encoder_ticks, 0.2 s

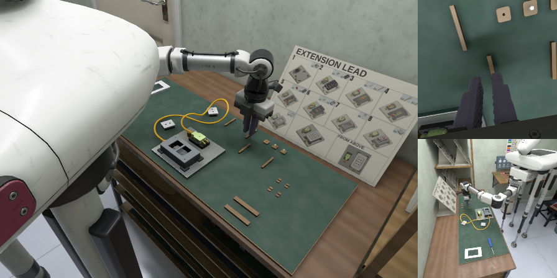R joints -24 94 86 103 -95 -95 124, 685 -224 82, -1 2 -100, -38 -93 -2, 12. Torso joints 553. Base. Camera -12 -348 636, 71 26 -65, 37 -93 2
1770,3116,3021,3217,968,970,3455,12,553,0,0,2048

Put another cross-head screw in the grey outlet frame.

1875,3111,3024,3103,984,967,3465,12,552,0,0,2048
